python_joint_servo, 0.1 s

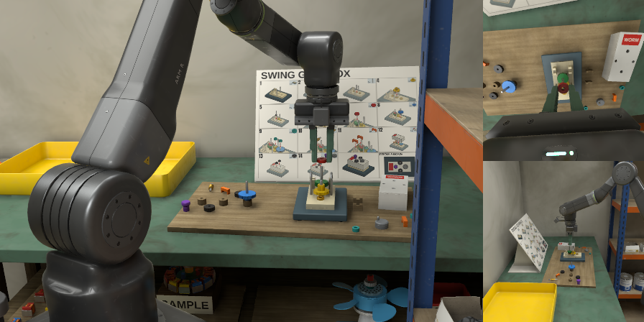R joints -7 45 68 0 66 -23, 647 5 124, 0 0 -100, 49 -87 0, 20. Torso joints 440. Base. Camera -322 -582 467, 73 61 -30, 63 -77 -4
arm.servo_j([-0.119, 0.793, 1.189, 0.001, 1.156, -0.393])
arm.gripper.move(0.020)
torso.move(0.440)
base.move(0.000, 0.000, 0.000)

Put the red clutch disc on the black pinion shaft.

arm.servo_j([-0.121, 0.806, 1.197, 0.001, 1.137, -0.383])
arm.gripper.move(0.000)
